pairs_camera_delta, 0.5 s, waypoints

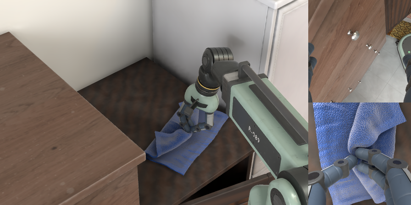R 99 63 1388, -21 67 71, -84 -50 22, 0, tips 0 -12 144, 12 2 146, -12 3 146. L -139 261 817, -9 24 97, 89 45 -3, 126, tips 0 75 145, 12 -74 147, -12 -74 147. Camera 1866, -2 -75 -66

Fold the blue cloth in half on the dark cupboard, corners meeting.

R: position x=+7 y=+8 z=+2 rotation rx=-2.4 ry=+0.9 rz=-1.6 thumb thumb_x=+0 thumb_y=+16 thumb_z=-7 index index_x=+0 index_y=-13 index_z=-7 middle middle_x=+0 middle_y=-14 middle_z=-7 | L: position x=+0 y=+0 z=+0
